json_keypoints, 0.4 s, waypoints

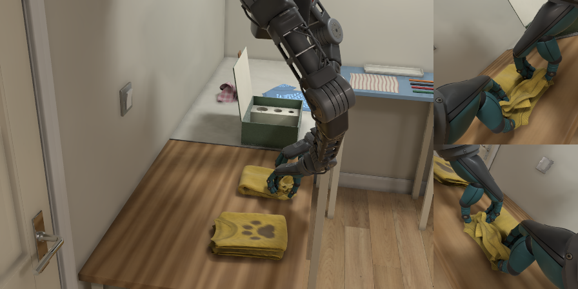R -70 -38 20, 14 6 -99, 93 33 15, 26, tips 14 27 124, 21 68 125, 4 68 125, -13 67 121. L -56 76 20, 13 -7 -99, -90 40 -15, 38, tips 15 -20 124, 21 -73 126, 4 -73 125, -12 -73 122. Base. Camera -72 1683 965, 14 -89 -44, -99 -16 2
{"right": {"points": [-86.4, -44.2, 138.5, -91.3, -45.1, 16.4, -48.6, -30.0, 23.2], "thumb": [14.5, 27.3, 124.0], "index": [20.9, 67.8, 124.6], "middle": [3.9, 68.4, 124.9], "ring": [-12.6, 67.3, 121.2]}, "left": {"points": [-71.3, 83.7, 138.9, -81.8, 87.4, 15.9, -29.6, 64.0, 24.4], "thumb": [14.7, -20.4, 124.4], "index": [20.9, -73.2, 125.7], "middle": [4.3, -73.4, 124.8], "ring": [-12.5, -73.4, 121.5]}, "base": [0.0, 0.0, 0.000]}

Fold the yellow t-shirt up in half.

{"right": {"points": [-86.6, -44.8, 135.9, -93.5, -46.5, 12.5, -38.4, -27.0, 23.5], "thumb": [15.7, 19.3, 124.9], "index": [20.9, 72.0, 124.8], "middle": [3.9, 76.1, 126.3], "ring": [-12.6, 72.1, 121.2]}, "left": {"points": [-74.0, 84.9, 137.2, -82.4, 87.5, 13.5, -26.0, 62.3, 25.0], "thumb": [14.7, -18.2, 124.3], "index": [21.0, -75.2, 125.7], "middle": [4.4, -76.7, 125.9], "ring": [-12.5, -74.7, 121.5]}}
